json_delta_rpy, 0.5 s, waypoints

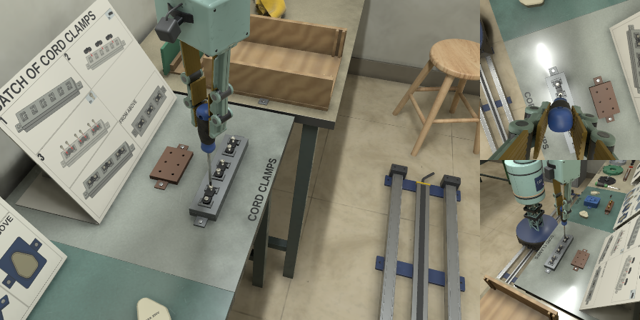R 623 -530 220, 0 0 -100, 90 -44 0, 32. Camera 394 28 726, 21 -67 -71, -96 -29 0

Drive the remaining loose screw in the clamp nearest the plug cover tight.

{"arm": {"position": {"x": 0.1, "y": -0.2, "z": -8.8}, "rotation": {"roll": -0.4, "pitch": 0.0, "yaw": -3.4}, "grip": 0.00}}
